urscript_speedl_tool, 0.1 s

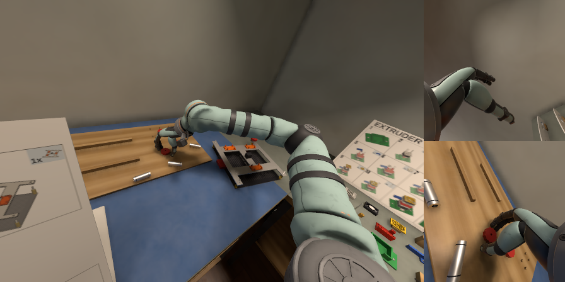R -85 353 395, 0 100 0, -90 0 43, 41, tips 13 13 105, 20 66 105, 5 66 105. L -573 22 -83, -55 71 44, 55 70 -45, 79, tips 12 7 104, 18 -85 106, 3 -85 105. Base. Head -42 20. Camera 377, 14 56 81, 97 -23 0

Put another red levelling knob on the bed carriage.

speedl(in_tool([0.000, 0.000, 0.000, 0.00, 0.00, 0.00]), a=5) # right
rq_move(145) # right
set_thumb([-0.011, 0.050, 0.000]) # right
set_index([0.000, -0.053, -0.001]) # right
set_middle([0.000, -0.050, 0.000]) # right
speedl(in_tool([0.000, 0.000, 0.000, 0.00, 0.00, 0.00]), a=5) # left
rq_move(4) # left
set_thumb([0.000, 0.000, 0.000]) # left
set_index([0.000, 0.000, 0.000]) # left
set_middle([0.000, 0.000, 0.000]) # left
set_base([0.000, 0.000, 0.00])
set_head([0.00, 0.00])
